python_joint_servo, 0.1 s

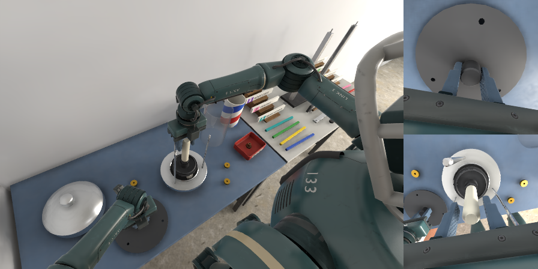R joints 97 -2 -101 76 -81 80 -103, 448 86 220, 1 0 -100, -1 -100 0, 42. L joints 65 66 -102 111 -115 63 -128, 359 309 25, 1 1 -100, 0 -100 -1, 31. Torso joints 407. Base. Camera 122 315 766, 47 -43 -77, -56 -82 11
right.servo_j([1.689, -0.036, -1.767, 1.324, -1.415, 1.404, -1.794])
right.gripper.move(0.042)
left.servo_j([1.142, 1.149, -1.774, 1.935, -1.999, 1.094, -2.227])
left.gripper.move(0.031)
torso.move(0.407)
base.move(0.000, 0.000, 0.000)

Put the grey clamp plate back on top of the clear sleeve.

right.servo_j([1.692, -0.036, -1.764, 1.324, -1.412, 1.408, -1.795])
right.gripper.move(0.043)
left.servo_j([1.142, 1.147, -1.774, 1.935, -2.002, 1.096, -2.224])
left.gripper.move(0.021)
